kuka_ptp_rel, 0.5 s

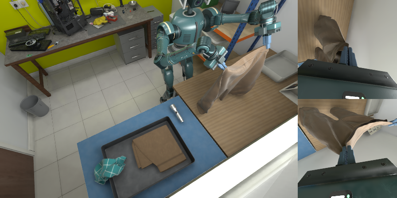R joints 91 34 -45 74 96 -92 34, 575 -153 458, 32 64 -70, -26 77 58, 3. L joints 106 34 -66 88 72 -100 -42, 570 174 468, 62 -2 -78, 78 0 62, 2. Torso joints 406. Base. Camera 910 -745 1021, -50 21 -84, 44 90 -4

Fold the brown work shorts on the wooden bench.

R: GRIP(0.4)
L: GRIP(0.1)
